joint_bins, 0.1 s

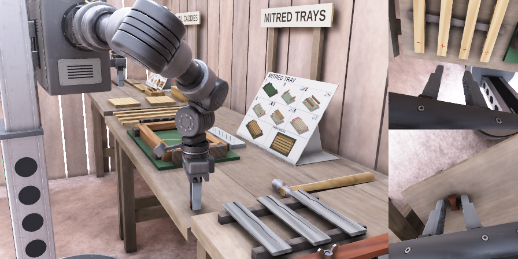R joints 87 94 -122 128 -61 -21 -43, 231 -511 22, 0 0 -100, 32 95 0, 28. L joints 122 72 -121 136 -83 6 140, 347 429 188, 0 0 -100, -19 -98 0, 35. Torso joints 712. Base. Camera -176 -1259 434, 46 85 -26, 88 -47 0

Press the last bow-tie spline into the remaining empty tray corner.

128 128 128 128 128 128 128 65 128 128 128 128 128 128 128 80 128 128 128 128
